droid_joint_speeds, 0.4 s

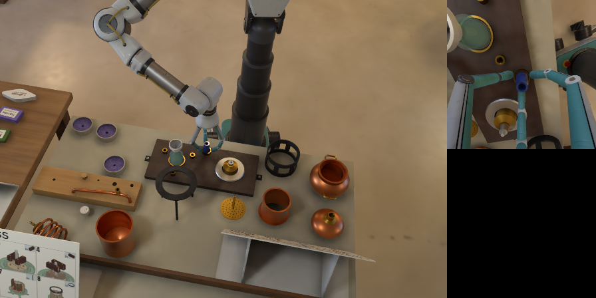R joints 37 56 -79 109 -130 69 112, 310 -209 49, 0 1 -100, -58 82 1, 36, tips 0 -24 199, 21 12 199, -21 12 200. Torso joints 486. Base. Camera 1339 -270 1365, -61 7 -79, 5 100 6

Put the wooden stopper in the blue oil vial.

[0.09, 0.05, -0.03, 0.10, 0.06, 0.06, 0.04, 0.78, 0.000, 0.000, 0.000, 0.000, 0.000, 0.000, 0.000, 0.000, 0.000, -0.002, 0.000, 0.000, 0.000]
